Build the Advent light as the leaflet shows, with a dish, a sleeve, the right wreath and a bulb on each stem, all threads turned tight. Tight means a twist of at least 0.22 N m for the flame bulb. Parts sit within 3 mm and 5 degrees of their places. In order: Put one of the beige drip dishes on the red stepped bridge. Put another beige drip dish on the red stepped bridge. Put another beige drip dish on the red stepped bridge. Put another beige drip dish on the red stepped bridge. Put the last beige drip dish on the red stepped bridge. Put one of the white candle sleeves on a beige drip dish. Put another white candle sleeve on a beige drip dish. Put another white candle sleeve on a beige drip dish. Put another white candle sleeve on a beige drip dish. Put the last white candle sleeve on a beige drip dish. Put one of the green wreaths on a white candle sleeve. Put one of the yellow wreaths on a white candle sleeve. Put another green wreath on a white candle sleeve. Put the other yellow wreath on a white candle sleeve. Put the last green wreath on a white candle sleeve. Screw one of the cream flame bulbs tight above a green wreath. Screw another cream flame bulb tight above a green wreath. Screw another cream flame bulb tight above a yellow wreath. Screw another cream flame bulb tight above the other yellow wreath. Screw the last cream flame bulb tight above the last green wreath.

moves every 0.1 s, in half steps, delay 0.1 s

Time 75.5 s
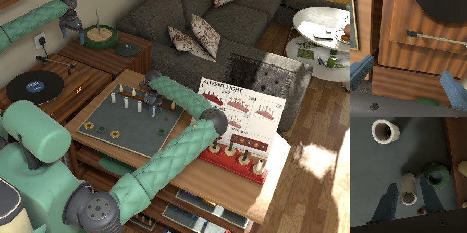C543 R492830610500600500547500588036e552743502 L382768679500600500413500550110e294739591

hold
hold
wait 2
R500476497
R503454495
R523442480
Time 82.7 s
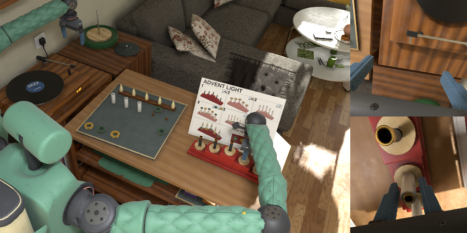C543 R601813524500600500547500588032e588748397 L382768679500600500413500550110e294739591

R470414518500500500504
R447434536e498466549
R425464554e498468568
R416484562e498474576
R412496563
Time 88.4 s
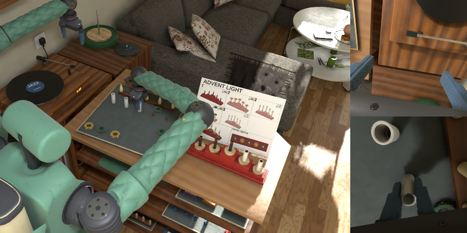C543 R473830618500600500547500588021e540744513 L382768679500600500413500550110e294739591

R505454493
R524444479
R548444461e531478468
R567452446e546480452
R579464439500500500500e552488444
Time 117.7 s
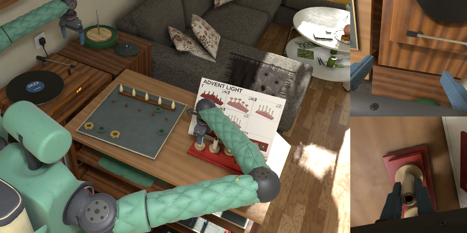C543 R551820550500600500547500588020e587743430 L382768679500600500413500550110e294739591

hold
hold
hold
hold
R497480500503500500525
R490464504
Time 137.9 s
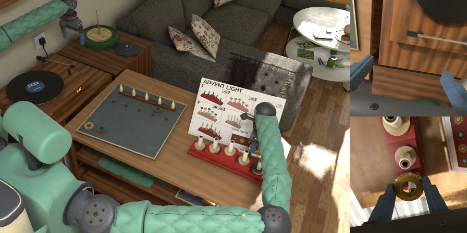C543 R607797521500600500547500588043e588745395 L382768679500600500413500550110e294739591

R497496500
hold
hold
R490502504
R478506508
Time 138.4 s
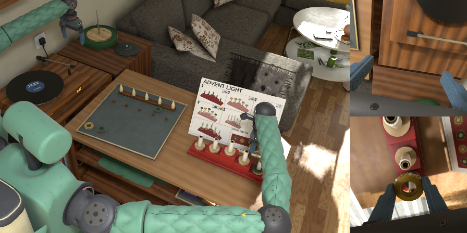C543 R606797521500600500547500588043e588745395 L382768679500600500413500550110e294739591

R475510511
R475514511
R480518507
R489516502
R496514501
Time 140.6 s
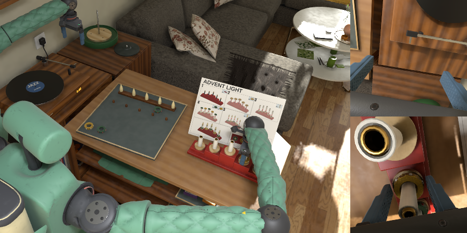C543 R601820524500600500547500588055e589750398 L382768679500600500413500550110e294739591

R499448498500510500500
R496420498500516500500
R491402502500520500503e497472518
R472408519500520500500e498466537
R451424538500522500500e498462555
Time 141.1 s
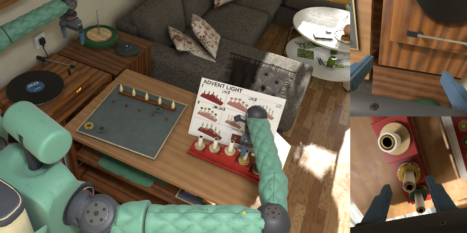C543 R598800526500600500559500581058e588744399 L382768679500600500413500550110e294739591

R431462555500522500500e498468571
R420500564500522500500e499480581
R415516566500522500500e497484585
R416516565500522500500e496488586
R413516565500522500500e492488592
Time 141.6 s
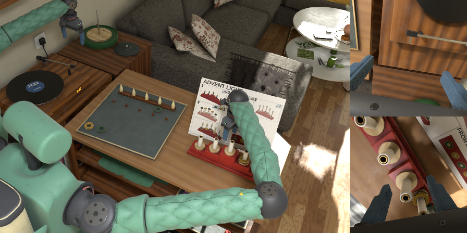C543 R579798541500600500574500568058e587739412 L382768679500600500413500550110e294739591

R412516566500522500500e489488594
R415516567500522500500e485486595
R415518567501524502500e482490598
R413518568501524502500e479494598
R416516565503522500500e475496599
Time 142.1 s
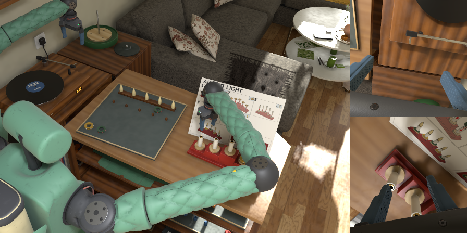C543 R556803560500600499587500550058e584734435 L382768679500600500413500550110e294739591

R415516567502522499500e470496603
R418516564500522500500e468498600
R416518568501522502500
R419520568501522502500
R423522570500522500500
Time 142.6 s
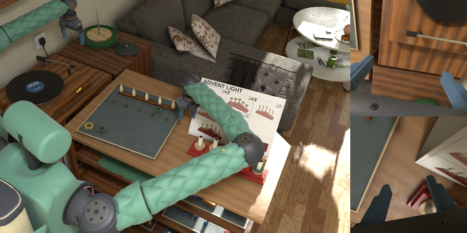C543 R530809581500600500596500529058e574732464 L382768679500600500413500550110e294739591

R424524574502522499500e449510606
R431526576503522500500e446512600
R434528576501522502500
R437532579500522500500
R442532580502522499500
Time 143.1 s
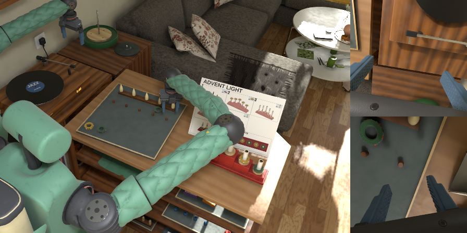C543 R513817601500600499600500510058e563734484 L382768679500600500413500550110e294739591

R444536578503520500500
R449534569503518500500
R460526548502516499500
R473516529502510499500e459520547
R488506511503504500500
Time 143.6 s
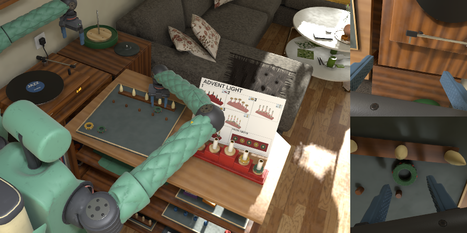C543 R499826619501600499600499492058e549740504 L382769680500600500413500550110e294739591

hold
R503498497
hold
hold
hold
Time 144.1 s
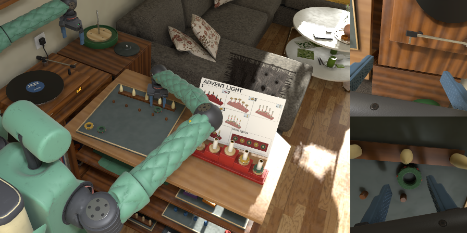C543 R498827620500600500600500491058e547740506 L382768679500600500413500550110e294739591

R502496496
R503496495
hold
hold
hold
R502518499
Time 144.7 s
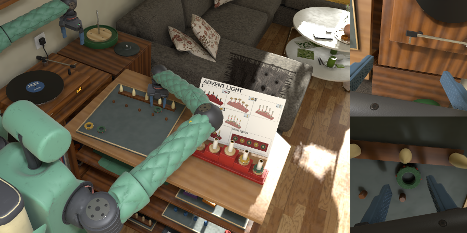C543 R498827620500600500600500491058e547740506 L382768679500600500413500550110e294739591

R502536499
R500538497
R500526497
R502512496
R500502497
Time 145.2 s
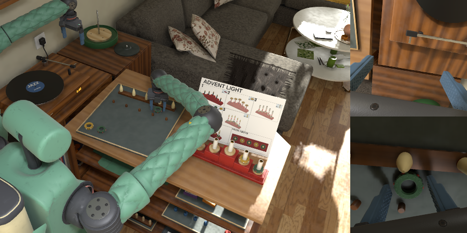C543 R498835620500600500600500491058e547744507 L382768679500600500413500550110e294739591

hold
R500498497500500500476
hold
hold
R500496497
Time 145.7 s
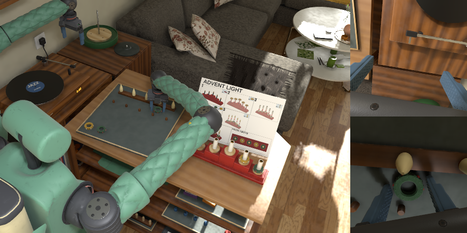C543 R498836620500600500600500491045e547745507 L382768679500600500413500550110e294739591

hold
hold
R503474495500496500500
R511452488500488500500
R534442465500482500500
R555444444500478500500
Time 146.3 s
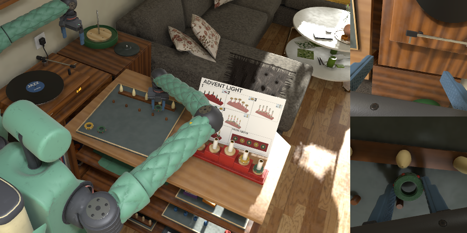C543 R500829618501600500600499497043e551741502 L382768679500600500413500550110e294739591

R566446432498476501500e545482445
R570446428498474501500e547482438
R569446430500474500500e545488436
R569446430500474500500e543492436
R569446430498474501500e540492433
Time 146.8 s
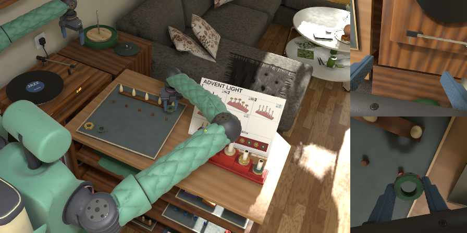C543 R518815600501600501598499521043e566734481 L382768679500600500413500550110e294739591

R570448431498474501500e537494433
R571448430500474500500e534496433
R572452427499474498500e532498433
R570456425497474500500e530502434
R572460427498474501500e529506432
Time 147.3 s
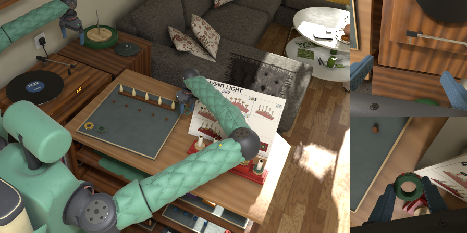C543 R536803583500600501590499543043e575731462 L382768679500600500413500550110e294739591

R576466426500474500500e528508428
R576472423500474500500e525512428
R576476423500474500500e522514428
R576478423500474500500e519516430
R576480423499474498500e516516433
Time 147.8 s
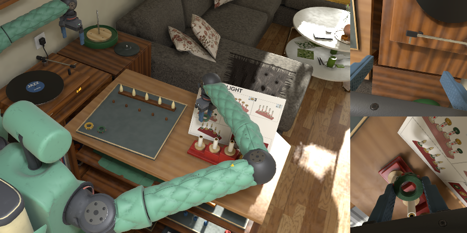C543 R557795562500600501577500564043e583732437 L382768679500600500413500550110e294739591

R579480420499474498500e515520432
R579482420498474501500e512520431
R578482422498476501500
R575486424500476500500
R567494431500476500500
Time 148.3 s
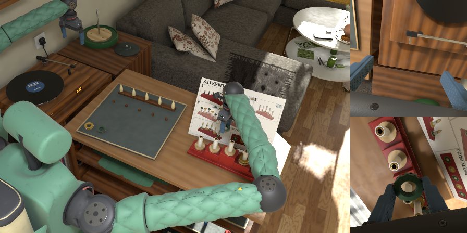C543 R578790542500600500559500581043e587737414 L382768679500600500413500550110e294739591

R550504448499482498500
R532510467499490498500
R512506484e500500500
R503500495500498500500
hold
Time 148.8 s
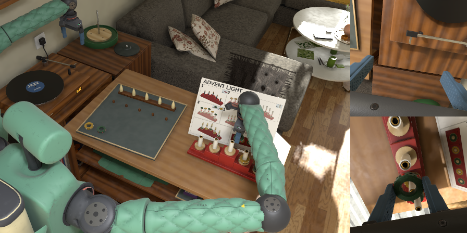C543 R590791530500600500547500588043e588741402 L382768679500600500413500550110e294739591

hold
hold
hold
R496496498
hold
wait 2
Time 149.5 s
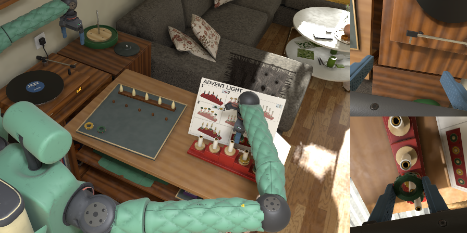C543 R590791530500600500546500589043e588741402 L382768679500600500413500550110e294739591

R490502504
R481508509
R477512510
R478514508
R482518507
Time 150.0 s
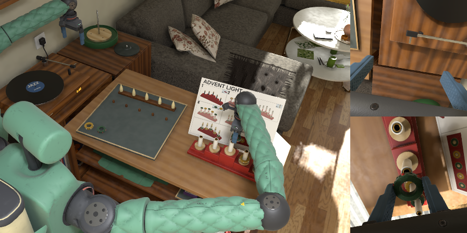C543 R586793532500600500547500589043e588741405 L382768679500600500413500550110e294739591

R490518504
R496516498
R497514497
R499516498
R499518498
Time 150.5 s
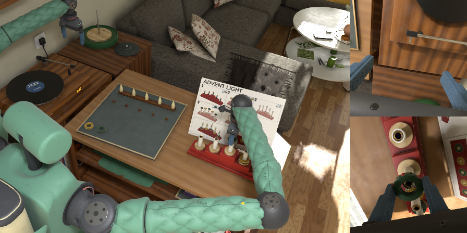C543 R584799532500600500547500589043e588743405 L382768679500600500413500550110e294739591

R500526497
R500536497e502506514
R499542498
R499542498
R499534498
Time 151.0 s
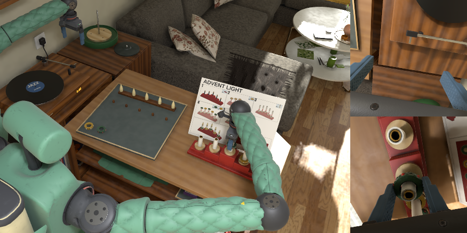C543 R584807532500600500547500589043e588745405 L382768679500600500413500550110e294739591

R499524498
R499514498
R500508497500500500512
hold
R499498498
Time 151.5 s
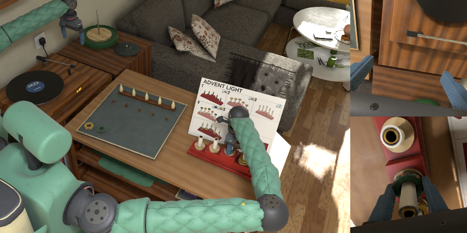C543 R584814532500600500546500589043e589747406 L382768679500600500413500550110e294739591

hold
hold
hold
R496474498
R489452502
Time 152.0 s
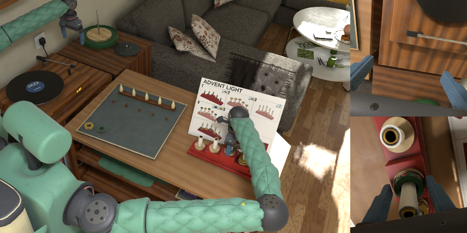C543 R584814532500600500547500589055e589747406 L382768679500600500413500550110e294739591

R460446511e497476527
R429450519e496472541
R408462525e497478551
R396474530e494476561
R392484531
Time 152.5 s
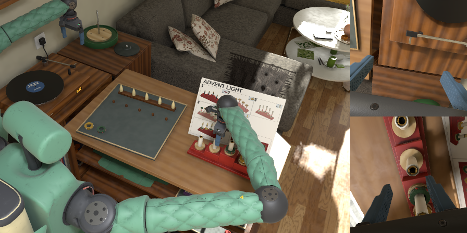C543 R568802537500600500546500589055e588742411 L382768679500600500413500550110e294739591

R392486531
R395490528
R396496527e488480574
R397502529e485480580
R393506530e481482585
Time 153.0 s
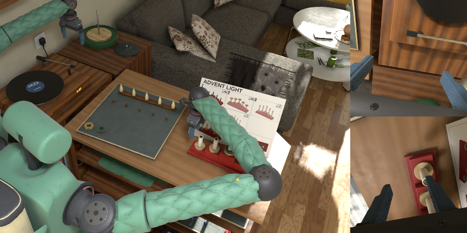C543 R536800547500600500547500589055e585734431 L382768679500600500413500550110e294739591

R395512528
R396516530
R395518528e474496592
R398518526e471494589
R399518527e465496594
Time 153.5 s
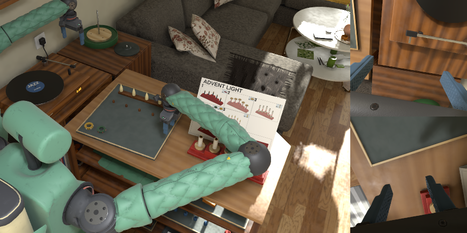C543 R509805555500600500547500589055e580731448 L382768679500600500413500550110e294739591

R397520528e461500598
R397518528e458506598
R395518528e451502599
R397518528
R395518528
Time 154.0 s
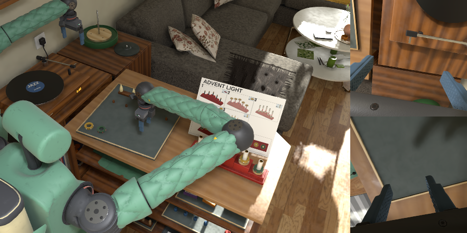C543 R481811563500600499547500589055e569729473 L382768679500600500413500550110e294739591

R396518530
R397518528e436512593
R396518527e430510590
R399518527e426512586
R396520527
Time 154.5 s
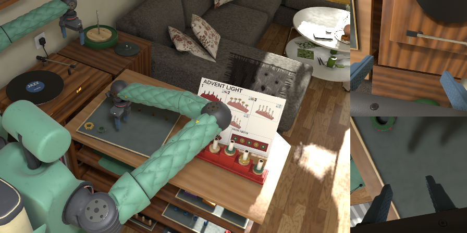C543 R452817572500600499547501589055e552730497 L382768679500600500413500550110e294739591

R396516530
R395518528
R397518528
R402520527e413522568
R412520524
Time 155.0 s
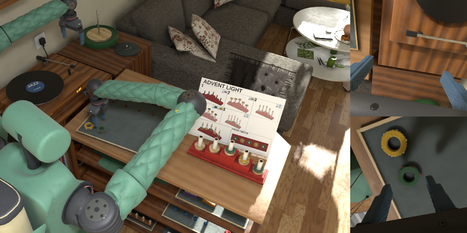C543 R421823581500600499546501589055e526733521 L382768679500600500413500550110e294739591

R437518516
R460516509
R481508503
hold
hold
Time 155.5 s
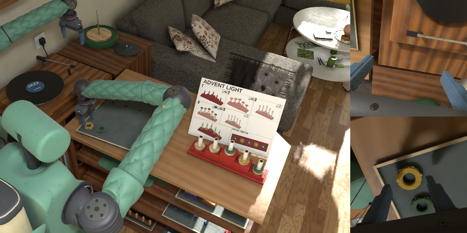C543 R410827584500600500547500589055e517736526 L382768679500600500413500550110e294739591

hold
hold
hold
hold
R503498497
hold
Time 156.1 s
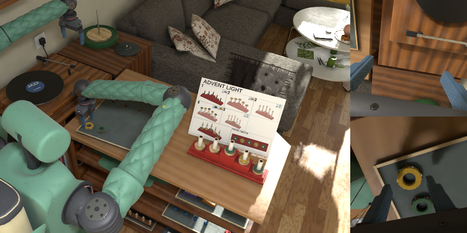C543 R410827584500600500546500589055e518736526 L382768679500600500413500550110e294739591

hold
hold
R500516497
R500536497
R502538499
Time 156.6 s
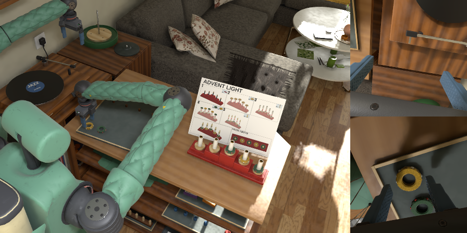C543 R411831584500600500547500589055e518739527 L382768679500600500413500550110e294739591

R502528499
R500514497
hold
hold
R500496497502500499479
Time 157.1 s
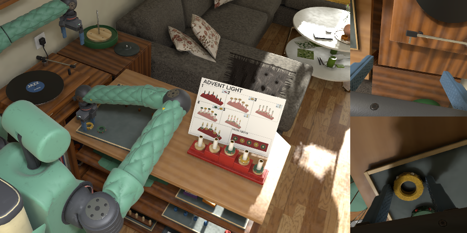C543 R411836584500600500547500589055e517741528 L382768679500600500413500550110e294739591

hold
hold
hold
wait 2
R506476495
R518456493
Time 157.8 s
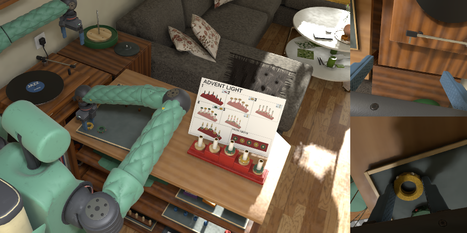C543 R411836584500600500547500589044e517741528 L382768679500600500413500550110e294739591

R548456485
R581466474
R598470470e574488448
R606472469e579490442
R603474469e573496441
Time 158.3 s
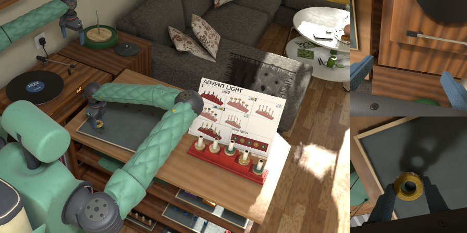C543 R427826580500600501546499589044e531735517 L382768679500600500413500550110e294739591

R603474469e572498437
R603474469e570498434
R603474469e566500432
R606474469e564500428
R603474469e559500427
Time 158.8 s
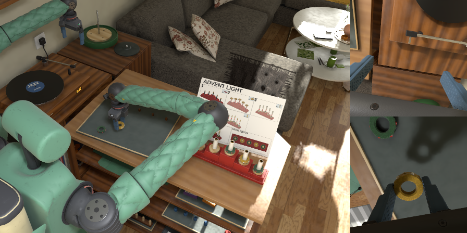C543 R458819571500600501546500589044e556731493 L382768679500600500413500550110e294739591

R603474469e557504426
R603474469e555506423
R603474469e549504423
R604474470e545508424
R603474469e541508425
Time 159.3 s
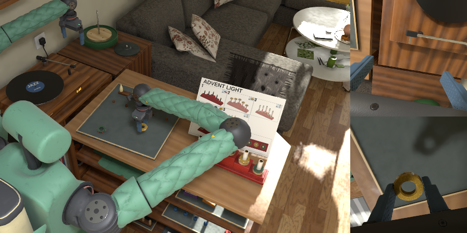C543 R483813563500600501546500589044e569730474 L382768679500600500413500550110e294739591

R603474469e538508425
R606474469e535512424
R603474469e529514430
R606474469e526514429
R603474469e521512436
